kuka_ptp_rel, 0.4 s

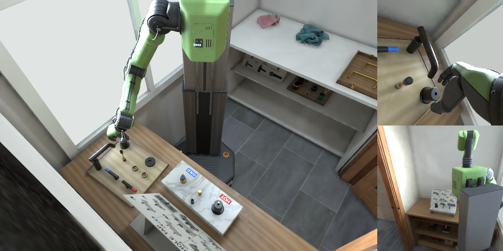R joints -12 30 95 -98 91, 275 -419 92, -24 13 -96, -6 -99 -12, 56, tips 15 11 124, 24 82 125, 6 82 125, -10 40 66. Torso joints 932. Camera 989 46 1160, -61 -9 -79, -10 99 -3

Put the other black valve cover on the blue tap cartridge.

PTP_REL {A1 -0.66, A2 0.45, A3 -0.59, A4 0.94, A5 -1.07}
GRIP(56.1)
